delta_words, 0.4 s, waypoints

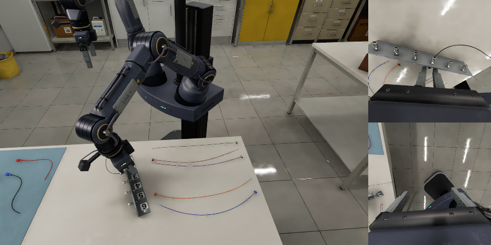R -393 379 848, 1 100 0, -19 0 98, 110. L -179 580 435, 24 96 17, -57 0 82, 16. Camera 634, 0 66 75, 100 0 0

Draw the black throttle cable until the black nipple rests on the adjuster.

R right 0 L right 24 up 20 away 11 tipnear 3 cw 4 tipleft 5
